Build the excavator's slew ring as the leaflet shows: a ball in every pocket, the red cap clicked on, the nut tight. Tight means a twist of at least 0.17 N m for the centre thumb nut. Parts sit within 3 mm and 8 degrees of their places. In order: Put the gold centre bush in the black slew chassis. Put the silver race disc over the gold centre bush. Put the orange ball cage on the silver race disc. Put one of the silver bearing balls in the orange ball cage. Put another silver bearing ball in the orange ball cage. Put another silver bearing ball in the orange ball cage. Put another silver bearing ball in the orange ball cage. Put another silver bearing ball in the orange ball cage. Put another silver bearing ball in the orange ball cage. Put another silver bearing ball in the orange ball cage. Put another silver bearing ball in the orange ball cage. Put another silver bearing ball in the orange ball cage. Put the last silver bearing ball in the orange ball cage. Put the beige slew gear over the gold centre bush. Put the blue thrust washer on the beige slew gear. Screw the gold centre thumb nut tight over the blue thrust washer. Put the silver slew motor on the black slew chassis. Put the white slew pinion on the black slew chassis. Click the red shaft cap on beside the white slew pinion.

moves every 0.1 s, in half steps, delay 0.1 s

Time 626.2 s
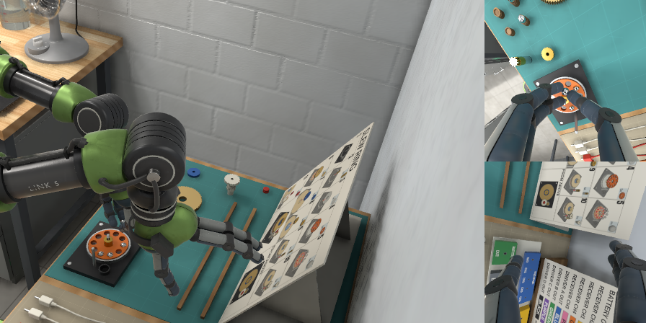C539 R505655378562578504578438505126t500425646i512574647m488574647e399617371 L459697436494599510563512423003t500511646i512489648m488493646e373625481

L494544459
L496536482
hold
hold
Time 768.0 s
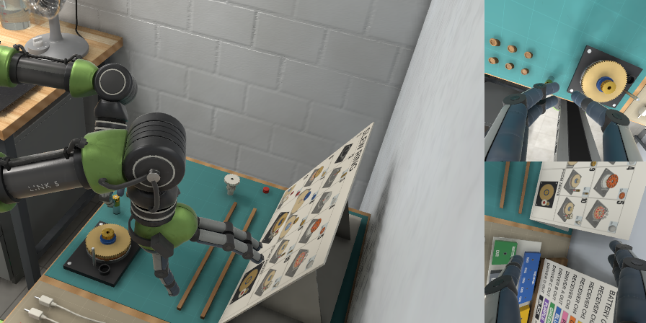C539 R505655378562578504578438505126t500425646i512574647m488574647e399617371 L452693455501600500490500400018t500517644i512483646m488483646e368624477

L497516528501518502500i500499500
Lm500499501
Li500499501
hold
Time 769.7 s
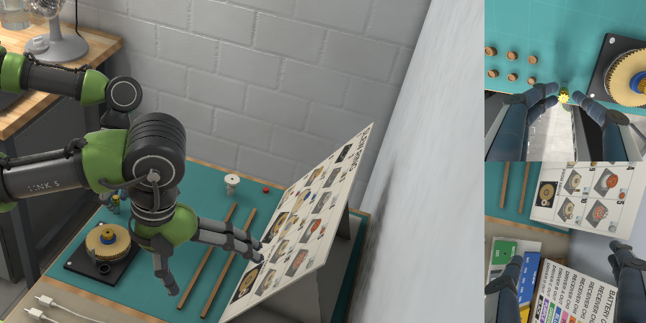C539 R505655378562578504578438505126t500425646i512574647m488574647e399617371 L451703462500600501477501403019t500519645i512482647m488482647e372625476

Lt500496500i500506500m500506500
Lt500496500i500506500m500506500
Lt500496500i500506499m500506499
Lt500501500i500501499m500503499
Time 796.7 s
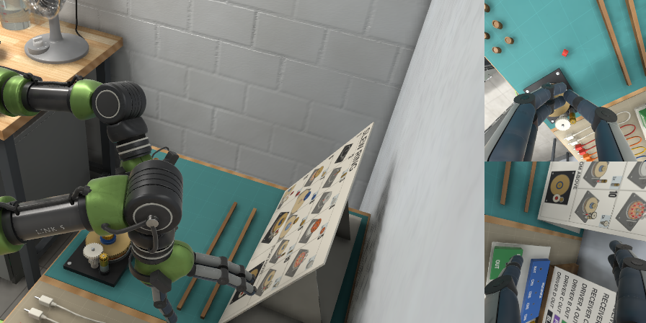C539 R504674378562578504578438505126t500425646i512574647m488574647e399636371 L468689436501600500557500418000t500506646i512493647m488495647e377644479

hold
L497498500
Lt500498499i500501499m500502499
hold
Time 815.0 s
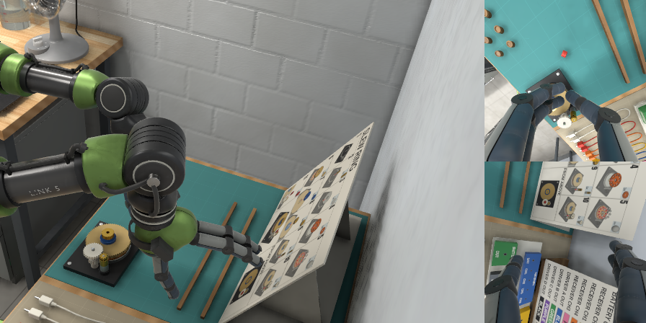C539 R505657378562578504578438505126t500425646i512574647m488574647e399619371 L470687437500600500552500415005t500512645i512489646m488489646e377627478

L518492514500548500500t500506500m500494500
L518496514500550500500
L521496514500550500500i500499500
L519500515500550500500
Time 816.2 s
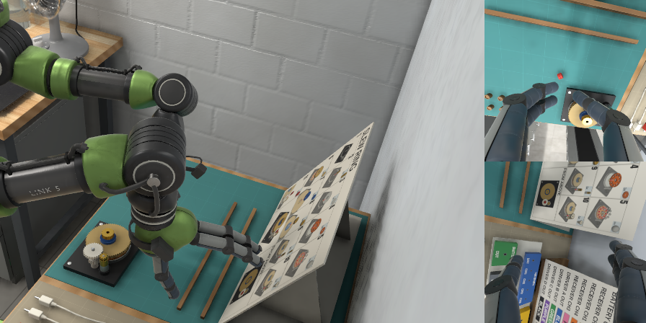C539 R505657378562578504578438505126t500425646i512574647m488574647e399619371 L479689443500600499471500404022t500520645i512481647m488481647e397627474

L504522505500550500500
L502522503500550500500
L504522502500550500500
L501524502500550500500
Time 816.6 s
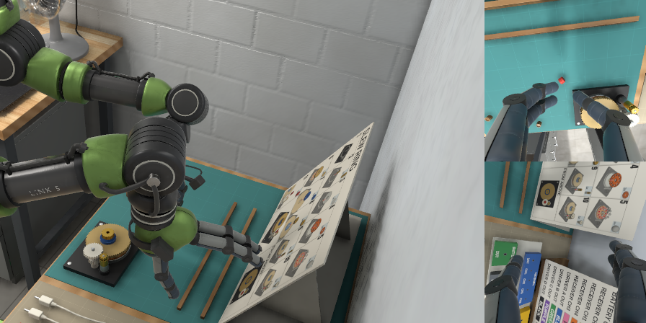C539 R505657378562578504578438505126t500425646i512574647m488574647e399619371 L480693444500600499446500416022t500520645i512481647m488481647e403626473

L501524502500550500500
L498524501501550502500
L500522500503550500500
L500524500502550499500
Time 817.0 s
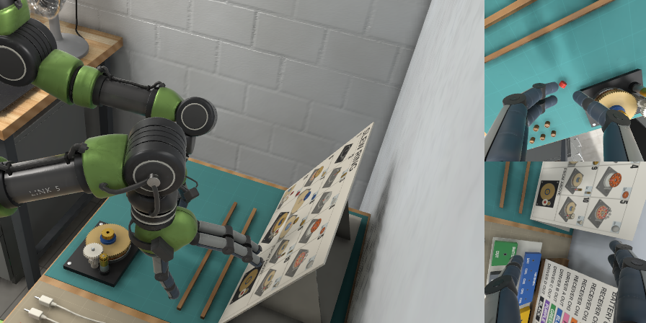C539 R505657378562578504578438505126t500425646i512574647m488574647e399619371 L480698444500600499424499435022t500520645i512481647m488481647e409624472

L500524500500548500500
L497524500500538500500
L497522500500528500500
L496516501
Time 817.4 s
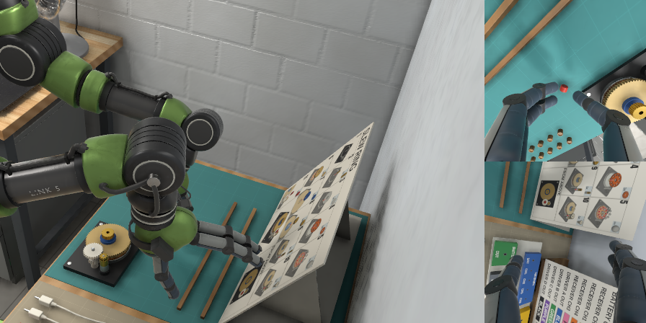C539 R505657378562578504578438505126t500425646i512574647m488574647e399619371 L480702444500600499410500456022t500520645i512481647m488481647e414623470

hold
hold
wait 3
L500498500
L500500500
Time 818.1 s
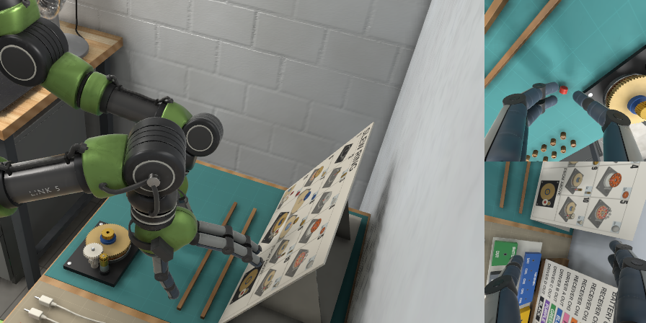C539 R505657378562578504578438505126t500425646i512574647m488574647e398619371 L480704445500600499408500460022t500520645i512481647m488481647e415622470

hold
L498500501
L498498501
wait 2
L499506498500506500500
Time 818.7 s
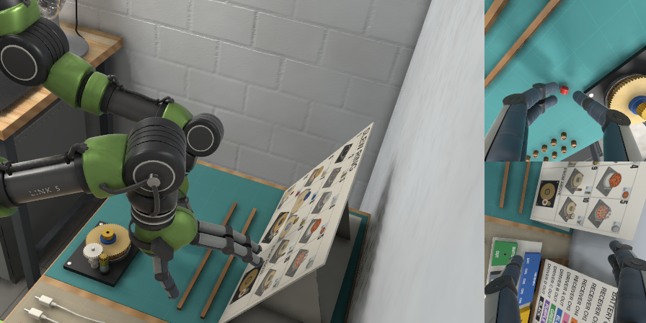C539 R505657378562578504578438505126t500425646i512574647m488574647e399619371 L480704445500600499408500460022t500520645i512481647m488481647e416622470

L499512498500512500500
L498518497502522499500
L496520498502526499500
L497518500502524499500
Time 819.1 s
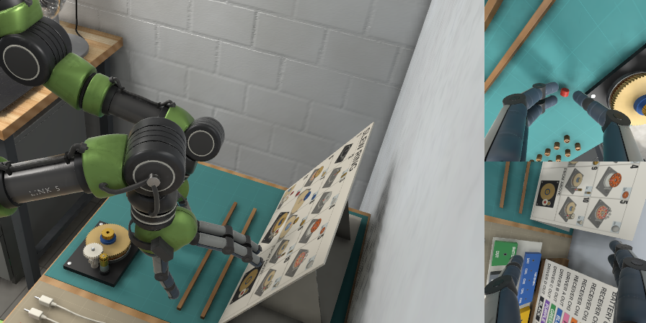C539 R505657378562578504578438505126t500425646i512574647m488574647e399619371 L481706445500600500406500467022t500520645i512481647m488481647e417622469

L497516500500516500500
L497512500
L497512500
hold
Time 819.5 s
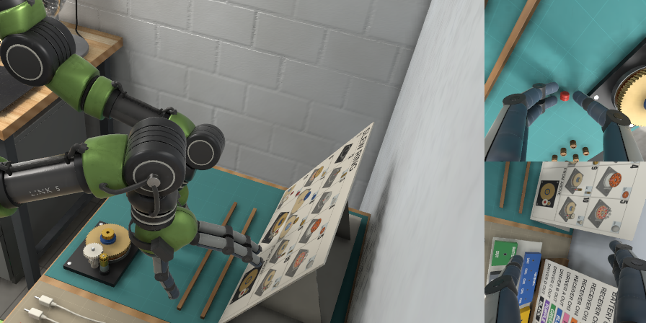C539 R505657378562578504578438505126t500425646i512574647m488574647e399619371 L480709444500600500403500475022t500520645i512481647m488481647e419621468

hold
hold
Lt500496500i500505500m500504500
Lm500505500
Lt500496500i500505500m500505500
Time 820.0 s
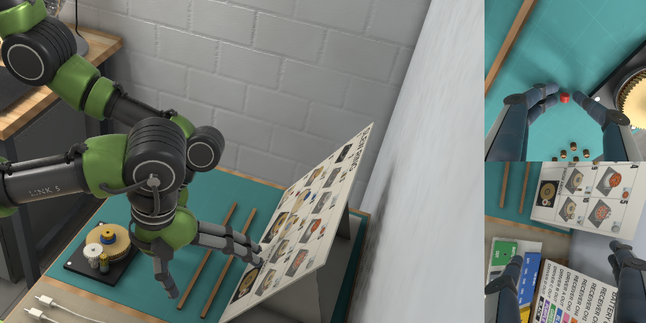C539 R505657378562578504578438505126t500425646i512574647m488574647e398619371 L480710444500600500403500475018t500519645i512483647m488483647e419620468

Lt500496500i500506500m500505500
Lt500496500i500506500m500505500
Lt500496500i500506500m500505500
Lt500501500i500506500m500500499
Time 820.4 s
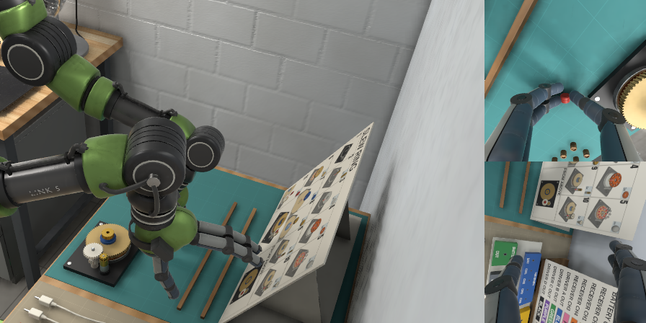C539 R505657378562578504578438505126t500425646i512574647m488574647e398619371 L480709444500600500403500475009t500514645i512490647m488487647e419620468

Lt500499499i500501499m500502499
Lt500496498i500502498m500504498
Lt500494498
Lt500495499
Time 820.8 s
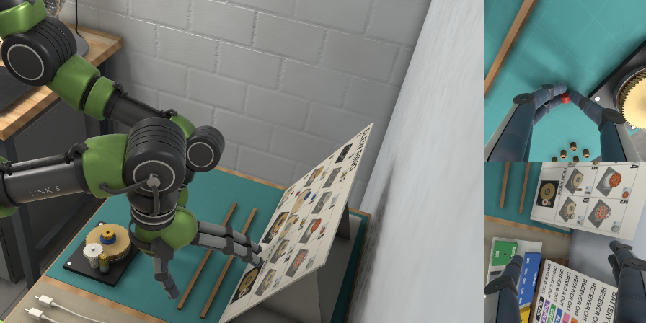C539 R505657378562578504578438505126t500425646i512574647m488574647e399619371 L480710444500600500403500475006t500514645i512493646m488488647e419620468

Lt500497499i500501500m500505499
hold
hold
hold
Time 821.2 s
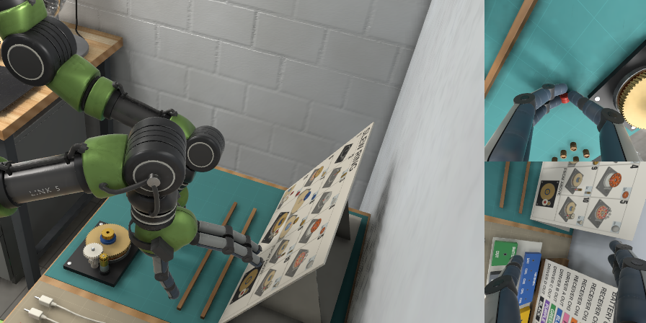C539 R505657378562578504578438505126t500425646i512574647m488574647e399619371 L480709444500600500403500475004t500513645i512494645m488488647e419620468

L498492501
L498486501499498498500
L498482501487494493500
L497484502475488484500
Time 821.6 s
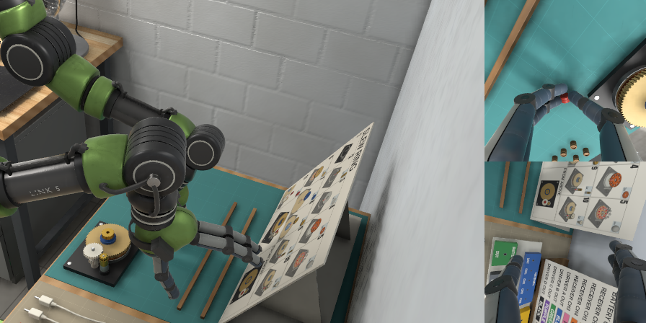C539 R505657378562578504578438505126t500425646i512574647m488574647e399619371 L481708445500600499403500475004t500513645i512495645m488488647e419621468

L494488505466484479500
L494490505462482477500
L494490505460482478500
L495490504459482476500
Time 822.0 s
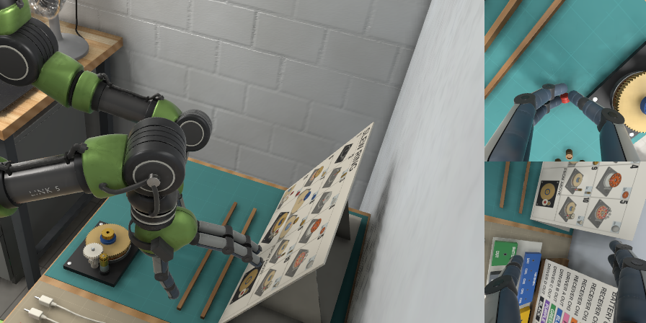C539 R505657378562578505578438505126t500425646i512574647m488574647e398619371 L480706445512598482406505466004t500513645i512495645m488488647e410624472

L495490504460480475500
L495492504460480475500
L494492505460480475500
L492492506460482475500
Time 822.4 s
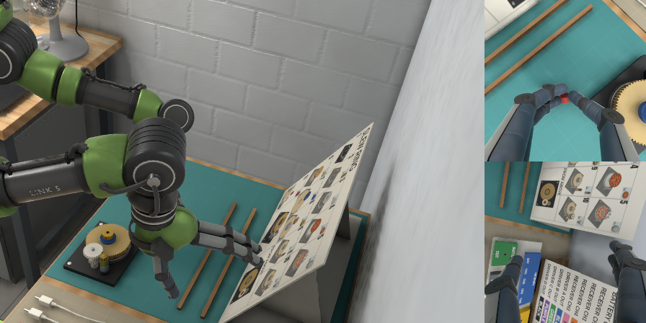C539 R505657378562578504578438505126t500425646i512574647m488574647e399619371 L480705445528589463411508454004t500513645i512495645m488488647e399626476

L492496509460482475500
L492500509460482475500
L492506509459480476500
L493508508459480476500
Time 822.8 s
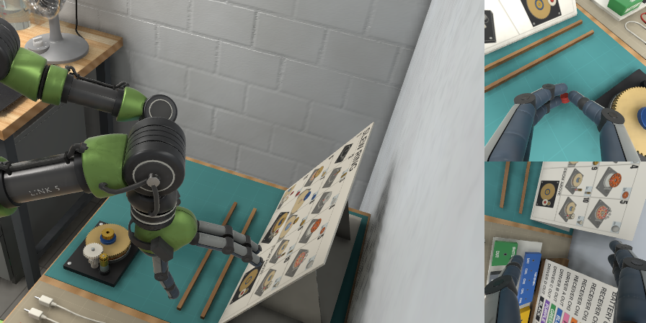C539 R505657378562578504578438505126t500425646i512574647m488574647e399619371 L480704446543574448418509444004t500513645i512495645m488488647e392627477

L494510505459480476500
L495510504460480475500
L495512504462480477500
L495512504463482478500
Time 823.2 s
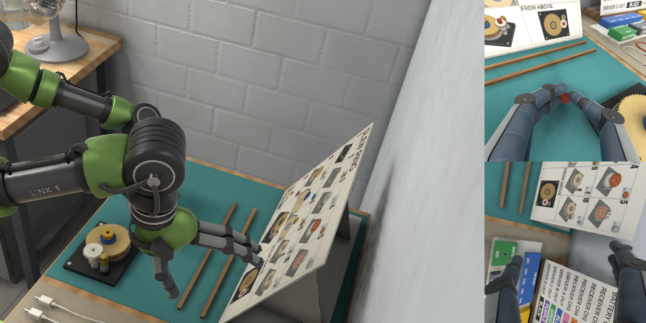C539 R505657378562578504578438505126t500425646i512574647m488574647e399619371 L479706446558553439425504433004t500513645i512495645m488488647e389628477

L497514502472486484500
L496514501483492488500
L497510500494496495500
L497504500
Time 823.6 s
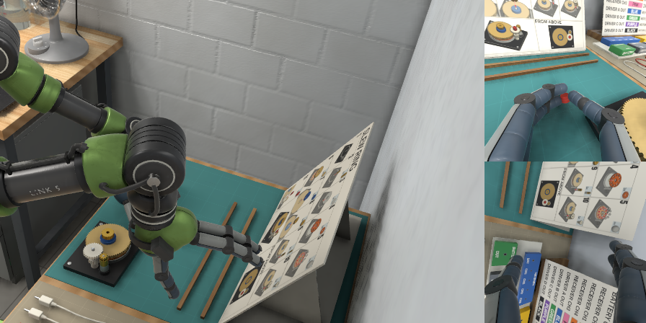C539 R505657378562578504578438505126t500425646i512574647m488574647e399619371 L479708447567538436431500428004t500513645i512495645m488488647e393627479

hold
hold
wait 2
Lt500499500m500503499
Lt500501500m500501500
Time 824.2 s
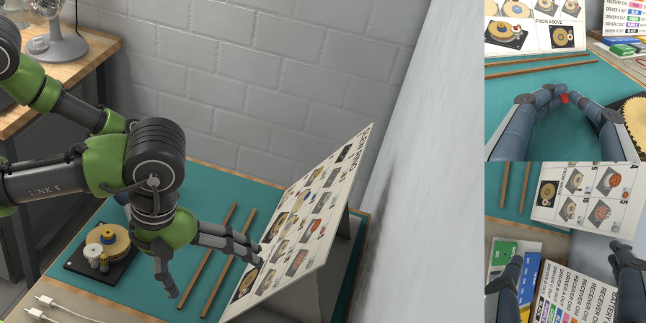C539 R505657378562578504578438505126t500425646i512574647m488574647e399619371 L479708447567538436431500427004t500513645i512495645m488488647e393627479

R497498500 Lt500502500i500498500m500498500
Lt500503500i500497500m500497500
Lt500503500i500495500m500496500
Lt500506500i500490501m500494500
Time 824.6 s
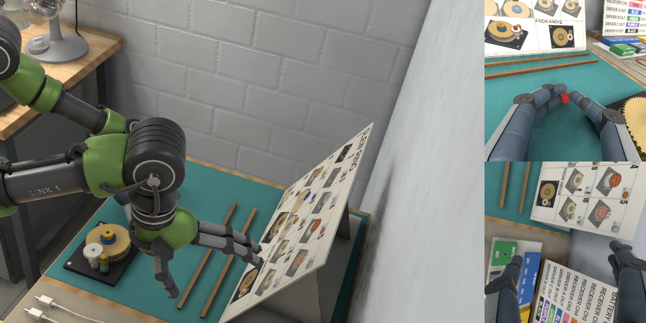C539 R505657378562578504578438505126t500425646i512574647m488574647e399619371 L479708447567538436431500428008t500515645i512493645m488487647e393627479

Lt500503500i500490501
Lt500502500i500492501
hold
Li500497500m500500499
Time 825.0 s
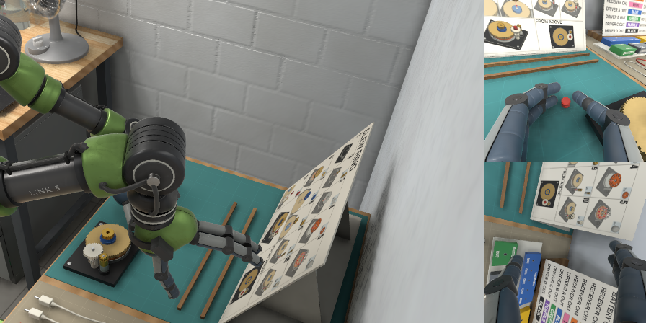C539 R505657378562578504578438505126t500425646i512574647m488574647e399619371 L479708447567538436431500428020t500519645i512484646m488481647e393627479

Lt500501500
Li500499500
L497494500
L497484500
L499480498505498506500
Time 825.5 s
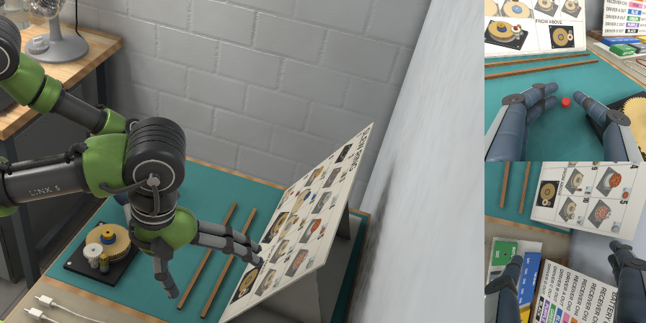C539 R505657378562578504578438505126t500425646i512574647m488574647e399619371 L479708447567538436431500428022t500520645i512481646m488481646e393627479

L499480498512496516500
L500482497519494528500
L499484498524492534500
L500484497527490538500
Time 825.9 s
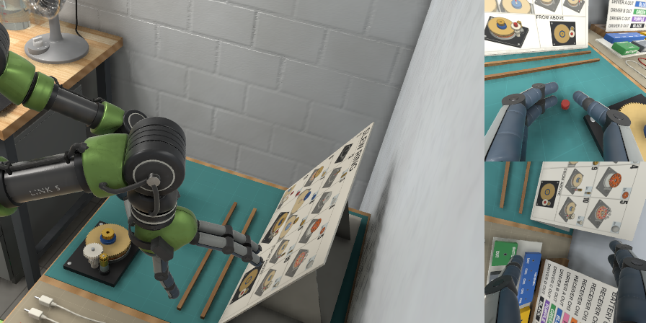C539 R505657378562578504578438505126t500425646i512574647m488574647e399619371 L479705447564549441433499426022t500520645i512481646m488481646e388628477

L500484497529490538500
L499486496529490538500
L502486496529490538500
L501488494528490539500t500499500
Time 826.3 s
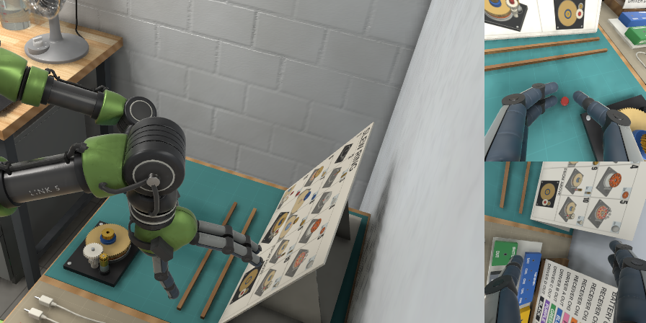C539 R505657378562578504578438505126t500425646i512574647m488574647e399619371 L479703447554570454437497422022t500520645i512481646m488481646e383628476

L502488493529490541500t500496499i500503499m500503499
L502488493529490541500t500499500i500501500m500501500
L504490492529490541500t500497499i500503499m500503499
L504494492528490539500t500500501i500501501m500500501
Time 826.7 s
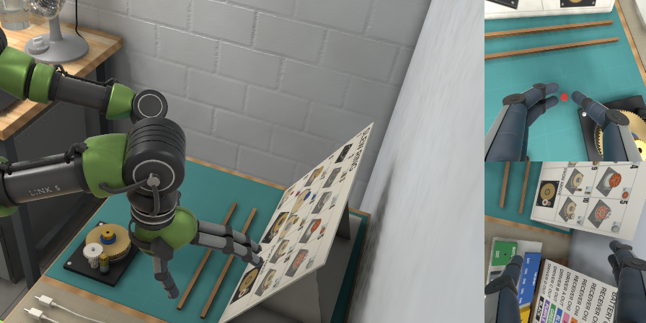C539 R505657378562578504578438505126t500425646i512574647m488574647e399619371 L480702446538587469443496418018t500518645i512482646m488483646e385628476

L504498492528490539500t500498500i500501500m500501500
L502502493528490539500t500497499i500502500m500502500
L502504493529490541500t500501500i500500501m500500501
L502506493527492538500i500499501
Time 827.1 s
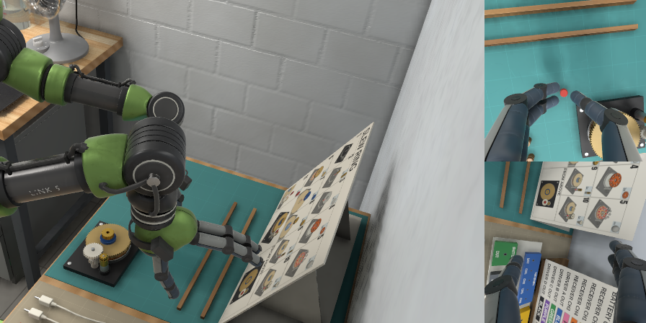C539 R505657378562578504578438505126t500425646i512574647m488574647e399619371 L480703445519597486448497415015t500516644i512484646m488484646e394627476

L502506496525492532500t500502501i500499500m500499500
L500506497518494524500
hold
hold
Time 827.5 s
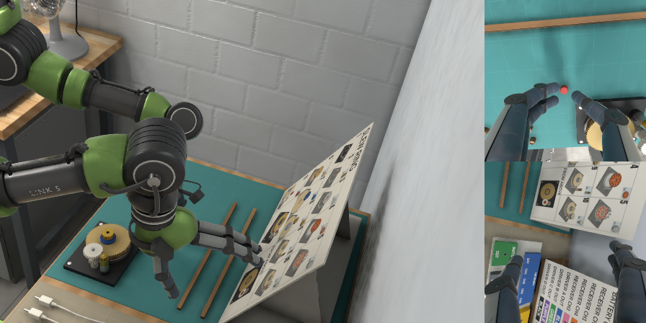C539 R505657378562578504578438505126t500425646i512574647m488574647e399619371 L480704445502600499452500412018t500518645i512483646m488483646e404626473

hold
hold
hold
L496506501
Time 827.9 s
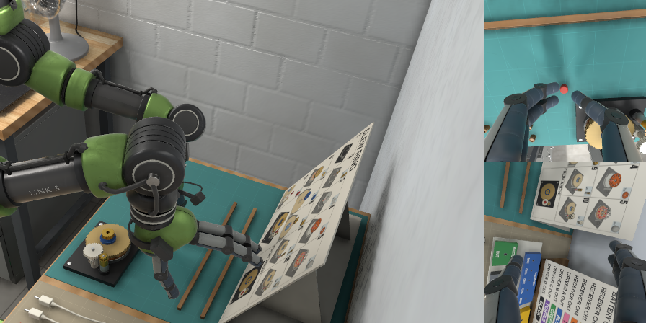C539 R504657378562578504578438505126t500425646i512574647m488574647e398619371 L480704445500600500452500412018t500518645i512483646m488483646e406625473

L491514502
L491522502
L493526501
L496524501
